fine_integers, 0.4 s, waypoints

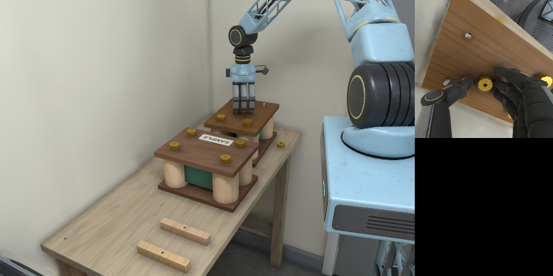R 455 -588 174, -1 2 -100, -26 97 2, 48, tips 0 -36 176, 30 34 178, 0 35 178, -30 34 178. Base. Camera 245 782 754, 23 -86 -47, -97 -24 -3
45506,-58772,17394,4040,-31093,-359,4802,0,-3636,17555,3034,3433,17823,0,3496,17801,-3034,3428,17821,0,0,0

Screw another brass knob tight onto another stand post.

45527,-58769,17123,3903,-31100,-537,4364,0,-3311,17637,3034,2934,17823,0,3096,17801,-3034,3028,17821,1,0,1
